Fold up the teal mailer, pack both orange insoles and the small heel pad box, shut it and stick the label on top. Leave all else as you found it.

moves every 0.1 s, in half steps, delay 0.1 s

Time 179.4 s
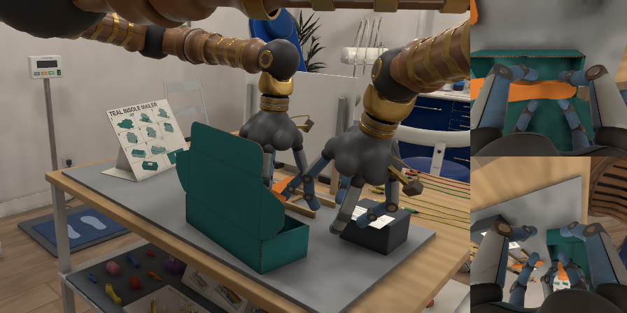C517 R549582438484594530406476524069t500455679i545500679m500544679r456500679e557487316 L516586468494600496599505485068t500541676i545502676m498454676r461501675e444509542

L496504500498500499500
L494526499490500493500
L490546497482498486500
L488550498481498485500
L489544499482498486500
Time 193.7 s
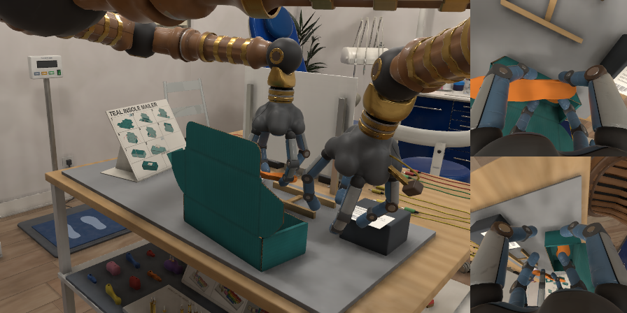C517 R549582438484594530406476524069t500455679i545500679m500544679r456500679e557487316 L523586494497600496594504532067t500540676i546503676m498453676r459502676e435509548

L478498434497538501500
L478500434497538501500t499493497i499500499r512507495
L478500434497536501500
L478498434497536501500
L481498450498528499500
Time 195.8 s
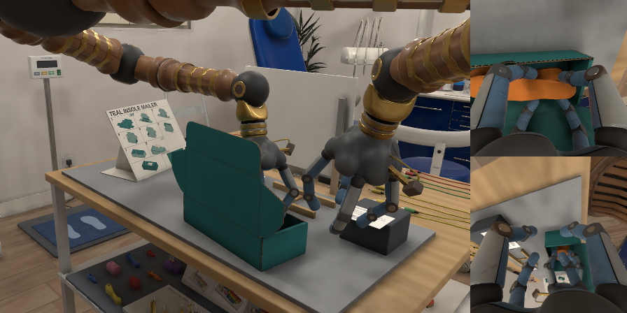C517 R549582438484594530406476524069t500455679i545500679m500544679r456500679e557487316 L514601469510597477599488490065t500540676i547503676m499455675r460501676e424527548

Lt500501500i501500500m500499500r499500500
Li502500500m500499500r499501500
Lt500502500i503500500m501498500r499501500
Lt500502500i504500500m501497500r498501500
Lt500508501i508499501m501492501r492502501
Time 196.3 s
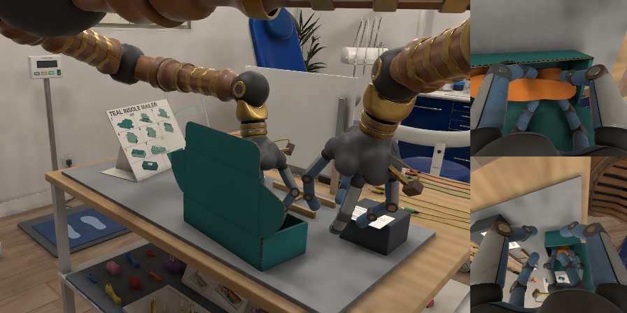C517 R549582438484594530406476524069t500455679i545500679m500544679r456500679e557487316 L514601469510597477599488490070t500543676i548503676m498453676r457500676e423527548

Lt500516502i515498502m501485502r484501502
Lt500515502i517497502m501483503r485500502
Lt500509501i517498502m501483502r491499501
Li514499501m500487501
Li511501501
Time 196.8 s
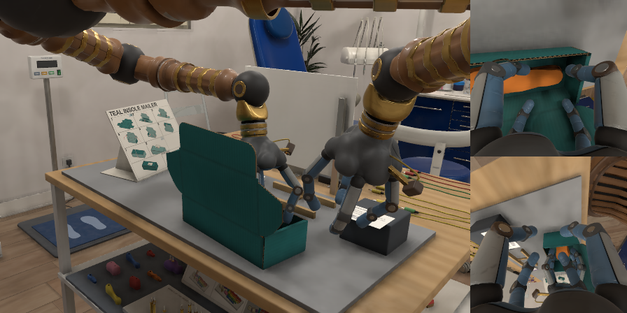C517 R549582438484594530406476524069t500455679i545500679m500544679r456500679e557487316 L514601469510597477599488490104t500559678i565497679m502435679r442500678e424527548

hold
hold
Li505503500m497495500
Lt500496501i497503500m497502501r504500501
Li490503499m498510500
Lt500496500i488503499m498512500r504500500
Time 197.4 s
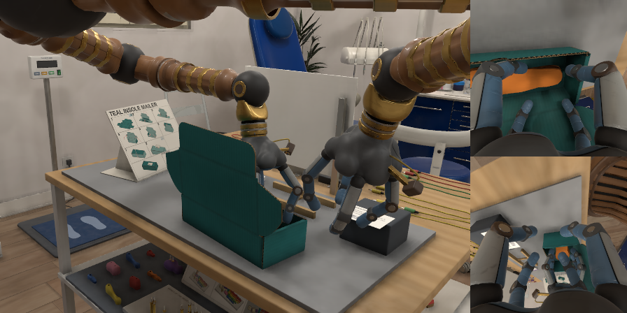C517 R549582438484594530406476524069t500455679i545500679m500544679r456500679e557487316 L514601469510597477599488490099t500556679i564498679m501437679r444500679e424527548

Lt500499500i493502500m499501500r501500500
Lt500494499i496501500m499504499r508500499
Lt500489498i491500498m500510497r515500497
Lt500484496i483500496m500520495r522500494
Lt500503501i498500501m500502501r496500501
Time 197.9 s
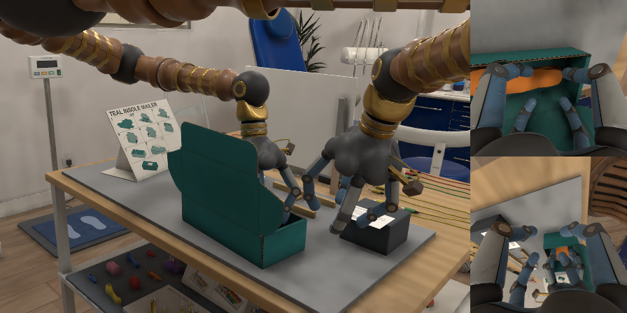C517 R549582438484594530406476524069t500455679i545500679m500544679r456500679e557487316 L514601469510597477599488490073t500544677i549500677m501452677r459500676e424527548

Lm499495503
Lm499489503
L497494501m499495501r492499501
L499482502t500501500i501500500m500499500r495499500
L499472502
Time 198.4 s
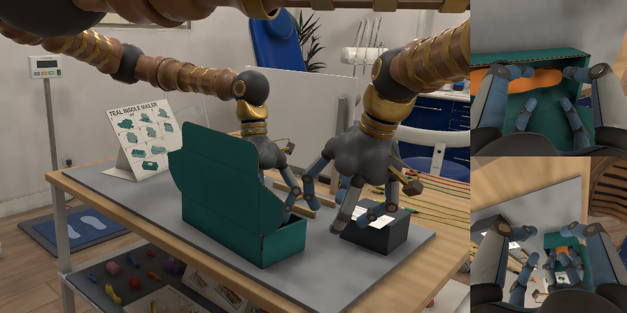C517 R549582438484594530406476524069t500455679i545500679m500544679r456500679e557487316 L514600470510597477599488490086t500552679i552500679m500447679r447500679e424526548

L499470502r499500500
L501468503504502505500
L504464502514502512500r501500500
L506460501522502518500e578432480
L507458499526502520500r501500500e585428472
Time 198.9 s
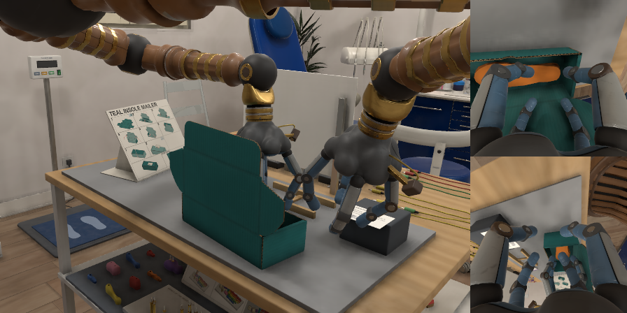C517 R549582438484594530406476524069t500455679i545500679m500544679r456500679e557487316 L515590471500599488599498488086t500553679i553500679m500447679r446500679e433516547

L504464500521502516500r501500500e567450472
L500482500511502508500
hold
hold
hold
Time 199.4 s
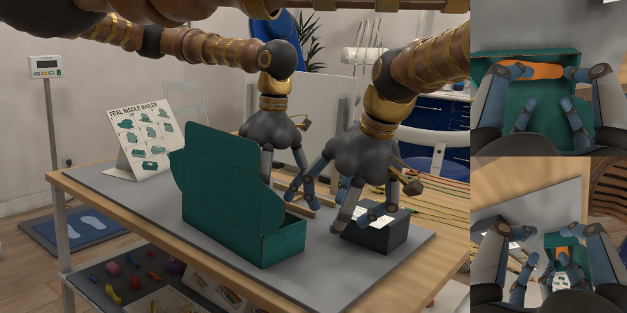C517 R549582438484594530406476524069t500455679i545500679m500544679r456500679e557487316 L516586471495600496599505487086t500553679i553500679m500447679r447500679e442509543

hold
hold
hold
hold
hold
L496498543501494498500t500505500i505500500m500496500r496500500
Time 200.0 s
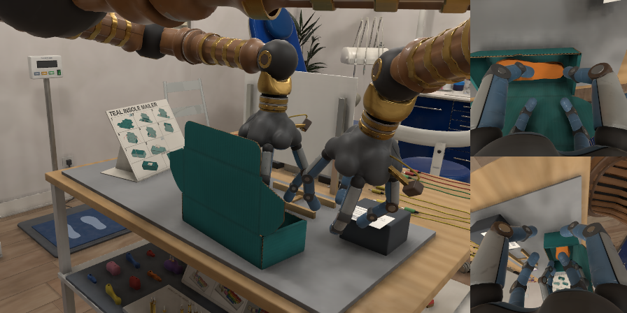C517 R549582438484594530406476524069t500455679i545500679m500544679r456500679e557487316 L516587471495600496599505487086t500553679i553500679m500447679r447500679e442509543

L495498588499488497500t500510500i510500500m500490500r490500500
L491498608497486496500t500514500i515500500m500486500r486500500
L491500608500486496500e439494534
L493498605500486496500e444490529
L495498601500486496500
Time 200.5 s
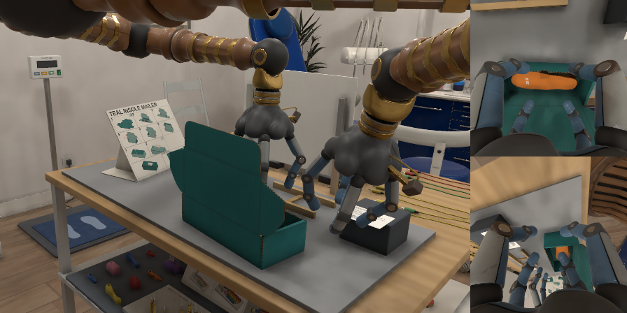C517 R549582438484594530406476524069t500455679i545500679m500544679r456500679e557487316 L515586497498600494600502499114t500567679i567500679m500434679r434500679e425508553

L494498603502486496500
L493500605502486496500m500499500
L493502605500486496500e458496516
L493506605500486496500
L493508605500486496500
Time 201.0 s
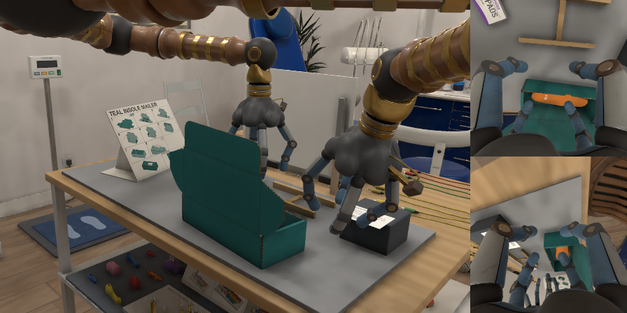C517 R549582438484594530406476524069t500455679i545500679m500544679r456500679e557487316 L514587526502600494599498513115t500567679i568500679m500433679r433500679e412508558

L492510602500486496500
L495510601502488496500
L495512601502488496500e480502503
L495512601503486495500e487502502
L494512603503486495500e493506501
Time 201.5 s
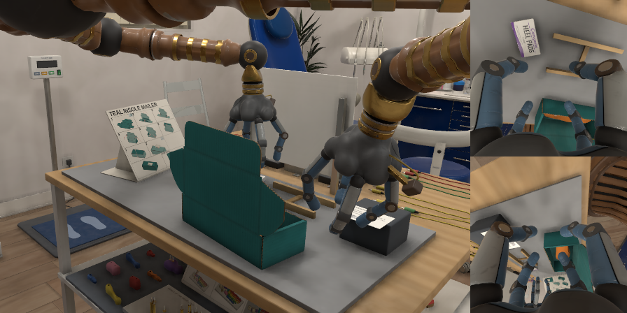C517 R549582438484594530406476524069t500455679i545500679m500544679r456500679e557487316 L513591555506600494597495525115t500567679i568500679m500433679r433500679e404509560

L492512602500486496500e494508499
L494512594500486496500e499508497
L495508556
hold
L499496497
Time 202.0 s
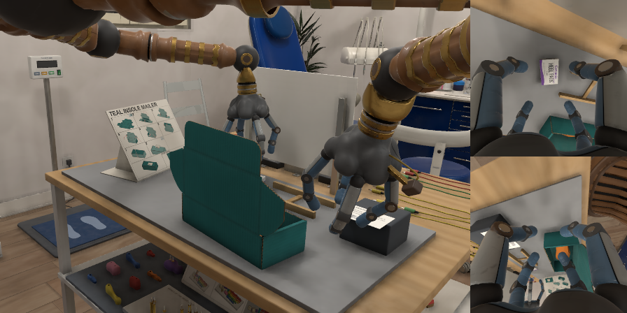C517 R549582438484594530406476524069t500455679i545500679m500544679r456500679e557487316 L512594574509599494594493534115t500567679i568500679m500433679r433500679e403511560

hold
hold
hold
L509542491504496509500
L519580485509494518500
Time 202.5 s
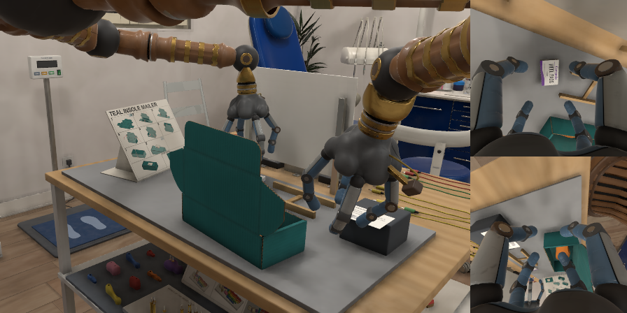C517 R549582438484594530406476524069t500455679i545500679m500544679r456500679e557487316 L513597573507600496594495535115t500567679i568500679m500433679r433500679e406512559

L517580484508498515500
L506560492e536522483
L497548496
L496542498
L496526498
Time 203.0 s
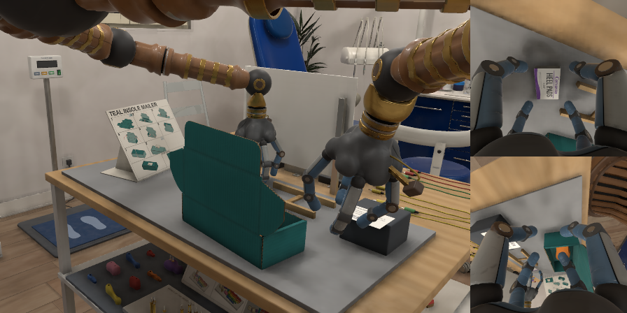C517 R549582438484594530406476524069t500455679i545500679m500544679r456500679e557487316 L515613571500600499594500535115t500567679i568500679m500433679r433500679e415519555

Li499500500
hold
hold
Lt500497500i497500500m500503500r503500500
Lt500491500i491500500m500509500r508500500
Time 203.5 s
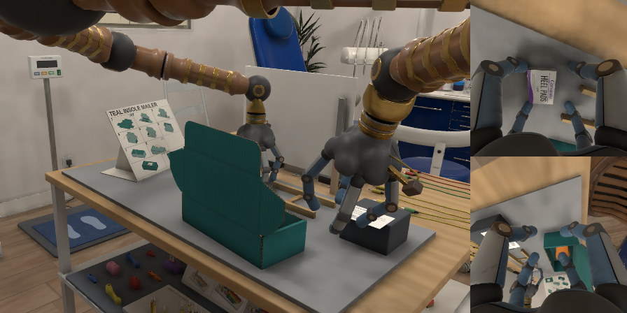C517 R549582438484594530406476524069t500455679i545500679m500544679r456500679e557487316 L515615571500600500594500535115t500567679i568500679m500432679r433500679e415519554

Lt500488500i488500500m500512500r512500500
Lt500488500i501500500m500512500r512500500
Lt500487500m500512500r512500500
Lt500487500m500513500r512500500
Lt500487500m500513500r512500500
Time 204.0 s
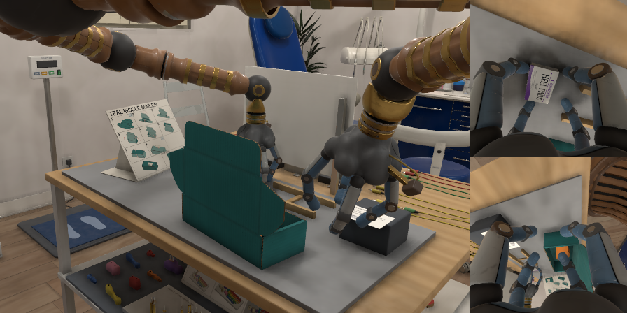C517 R549582438484594530406476524069t500455679i545500679m500544679r456500679e557487316 L515615571499600500594501535085t500548679i567500679m500443680r449500679e415519554

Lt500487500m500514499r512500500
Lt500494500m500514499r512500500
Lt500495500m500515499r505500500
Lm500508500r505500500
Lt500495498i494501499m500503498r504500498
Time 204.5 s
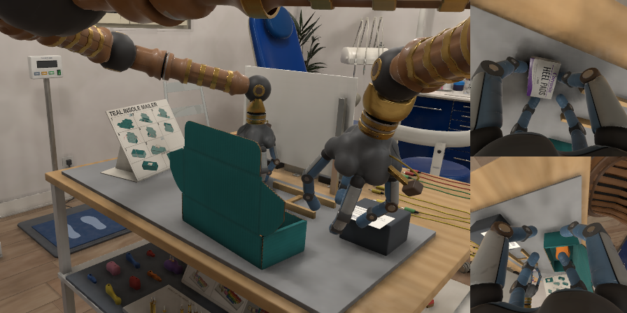C517 R549582438484594530406476524069t500455679i545500679m500544679r456500679e557487316 L515615571500600500594500535056t500536679i568499679m500460679r463500679e415519554

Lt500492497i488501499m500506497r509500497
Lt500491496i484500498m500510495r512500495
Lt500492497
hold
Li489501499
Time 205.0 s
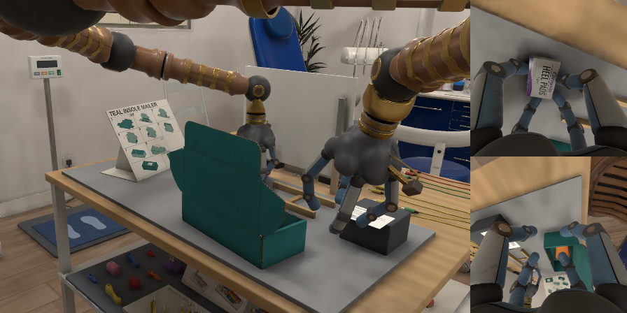C517 R549582438484594530406476524069t500455679i545500679m500544679r456500679e557487316 L515615571500600500594500535049t500531678i563499679m499463677r475500674e415519554

hold
Lm502508498
L498496499
L498482499
L497462501
L497432501
L496414498500498500500e502452513
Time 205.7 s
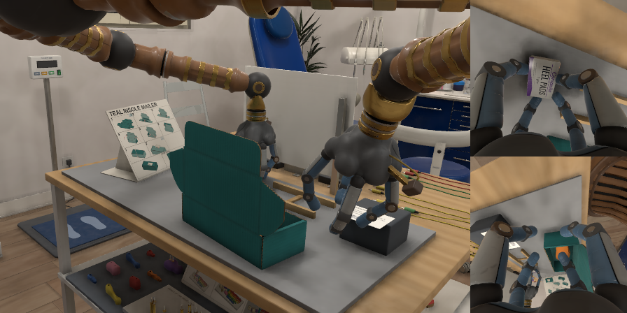C517 R549582438484594530406476524069t500455679i545500679m500544679r456500679e557487316 L516609571500600500594500535049t500531678i562499679m499463678r475500674e413516556

L496412482500494500500
L492422464499488502500
L489448443499478502500
L488470428498470504500
L487484417498466504500
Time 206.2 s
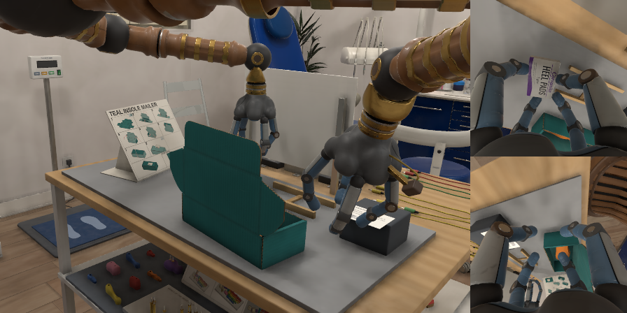C517 R549582438484594530406476524069t500455679i545500679m500544679r456500679e557487316 L513590560500600500587500550049t500531678i562499679m499463678r476500674e409507559

L486488411498466504500e505502498
L484490410498466504500e508502497
L486488411498466504500e513504496
L486490409498466504500t500494498i489501498m503508497
L486494411498466504500
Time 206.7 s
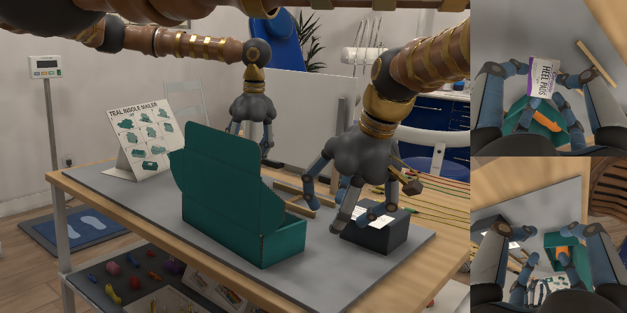C517 R549582438484594530406476524069t500455679i545500679m500544679r456500679e557487316 L510587538498600500568502573049t500531678i562499679m499463678r476500674e410508559

L486496411498466504500
L486498411498466504500
L484500410498466504500e523514490
L484502410496466503500
L486502411498466504500
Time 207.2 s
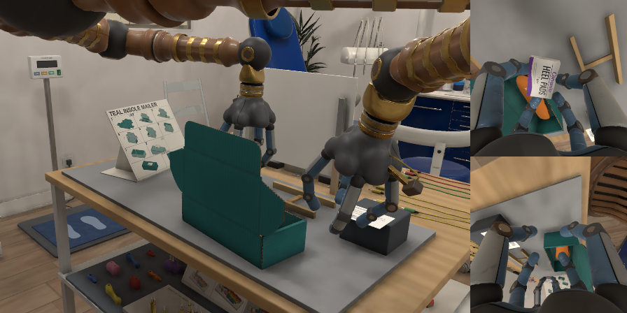C517 R549582438484594530406476524069t500455679i545500679m500544679r456500679e557487316 L506587511496600498537504593049t500531678i562499679m499463678r476500674e414512557

L486502411498466504500
L484502410499466502500
L485500417499468502500e529520484
L490500450499480502500e519510490
L495500484
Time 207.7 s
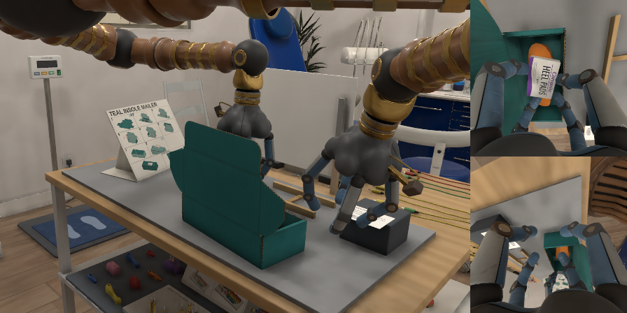C517 R549582438484594530406476524069t500455679i545500679m500544679r456500679e557487316 L503587491495600496510504599049t500531678i562499679m499463678r476500674e421517553

hold
hold
hold
hold
hold
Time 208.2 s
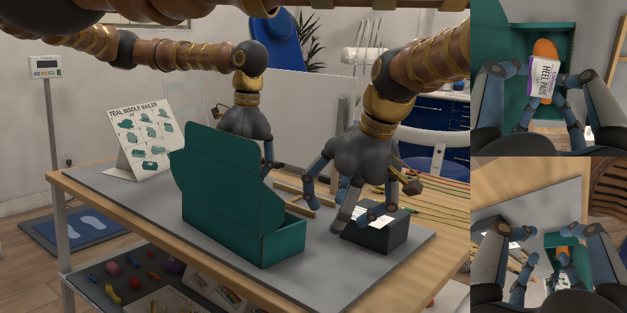C517 R549582438484594530406476524069t500455679i545500679m500544679r456500679e557487316 L503588490495600496510505599049t500531678i562499679m499463678r476500674e421518553

L497498501
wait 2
L494522499
L491546495
L491552495t499494497i489502497m503507497
L491544495
L493538496
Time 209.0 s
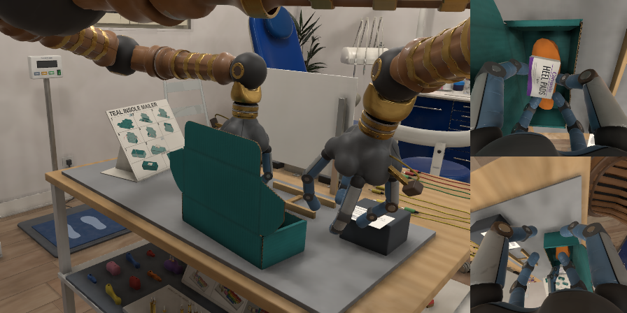C517 R549582438484594530406476524069t500455679i545500679m500544679r456500679e557487316 L502597489494600496510505599049t500531678i562499678m499463678r476500674e419523551

L493532496
L495518497
hold
hold
hold
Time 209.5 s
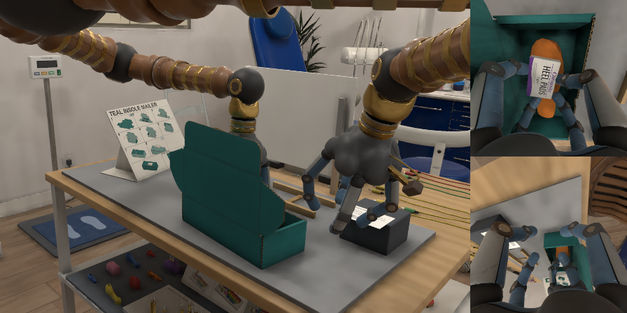C517 R549582438484594530406476524069t500455679i545500679m500544679r456500679e557487316 L501602489495600496510505599049t500531678i562500678m500463677r476500674e419526550

Lt500497499i494501499m501503499
Lt500501500i499500500m500501500
Li501500500m500499500r499500500
Lt500501500i501500500m500498500r498500500
Lt500502500i502500500m500497500r497500500
Lt500503500i502500500m500497500r496500501
Lt500515500i509500500m500491500r483500503
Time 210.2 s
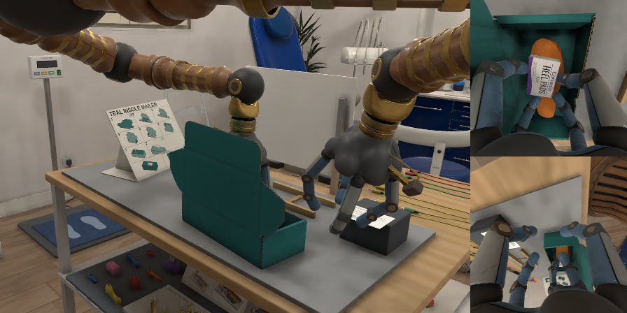C517 R549582438484594530406476524069t500455679i545500679m500544679r456500679e557487316 L501602489495600496510505599055t500535678i566499678m499460678r473500674e419526551

Lt500521501i514501501m500485501r475500504
Lt500518501m500486501r475500504
Lt500510500
Lm501495500r490501501
Li504499499r490502501
